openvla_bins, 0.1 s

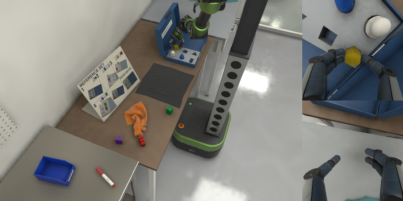R 408 -751 2145, -23 64 73, -96 -26 -8, 60, tips 0 -39 145, 12 38 146, -12 38 146. L 199 -426 1999, 2 60 80, -99 11 -6, 40, tips 0 30 145, 12 -27 146, -12 -28 147. Base. Camera 1363, -1 -62 -78

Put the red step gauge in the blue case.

128 128 128 128 128 128 121 128 128 128 128 128 128 128 128 128 128 128 128 128 128 128 87 128 128 128 128 128 128 128 128 128 128 128 128
